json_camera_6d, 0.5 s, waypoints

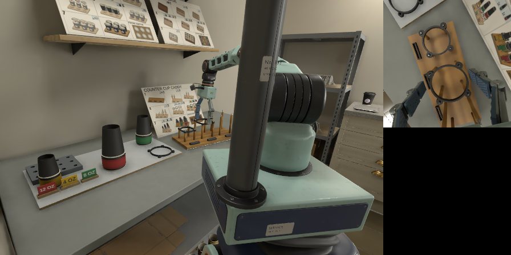R 62 -47 1143, -12 95 28, -50 -30 81, 109. Camera 445, 4 -94 -33
{"arm": {"position": [0.062, -0.047, 1.143], "rotation": [-0.855, 0.040, -0.517, -0.504, -0.299, 0.810], "gripper": 0.109}}

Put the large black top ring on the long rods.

{"arm": {"position": [-0.044, -0.036, 1.064], "rotation": [-0.983, -0.179, -0.032, 0.030, -0.336, 0.941], "gripper": 0.119}}
